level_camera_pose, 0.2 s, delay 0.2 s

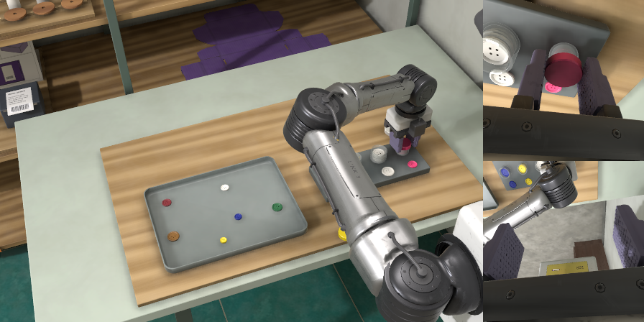R 343 663 1155, 0 100 0, 95 0 32, 94. L 339 1061 1097, 0 100 0, 92 0 39, 35. Base. Camera 1949, -4 71 70, 100 5 0
R586666539500600500595500532094 L585765524500600500592500539035 B500500500

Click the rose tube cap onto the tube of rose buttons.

L585765524500600500592500539045
